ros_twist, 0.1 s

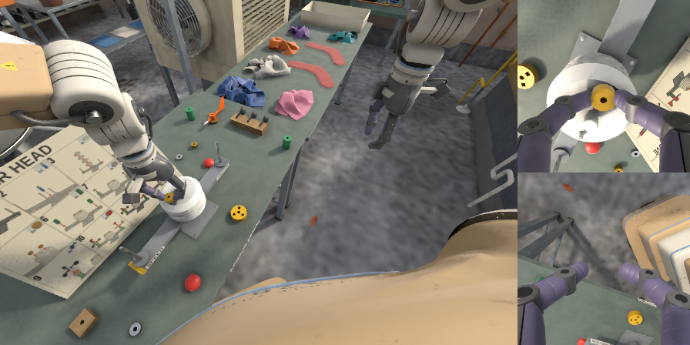R 322 -412 250, -1 0 -100, -88 48 1, 28, tips 0 -23 146, 0 22 146. L 400 81 157, 0 0 -100, 37 93 0, 16, tips 0 16 145, 0 -16 146. Base. Camera 86 -29 600, 55 -22 -81, -37 -93 0

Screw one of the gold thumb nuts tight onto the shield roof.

right_twist: {linear: {x: 0.000, y: 0.000, z: 0.000}, angular: {x: 0.00, y: 0.00, z: 0.00}}
right_gripper: {position: 0.029}
right_thumb: {thumb_x: 0.000, thumb_y: 0.000, thumb_z: 0.000}
right_index: {index_x: 0.000, index_y: 0.000, index_z: 0.000}
left_twist: {linear: {x: 0.000, y: 0.000, z: 0.000}, angular: {x: 0.00, y: 0.01, z: -1.28}}
left_gripper: {position: 0.001}
left_thumb: {thumb_x: 0.000, thumb_y: 0.000, thumb_z: 0.000}
left_index: {index_x: 0.000, index_y: 0.000, index_z: 0.000}
cmd_vel: {linear: {x: 0.000, y: 0.000}, angular: {z: 0.00}}
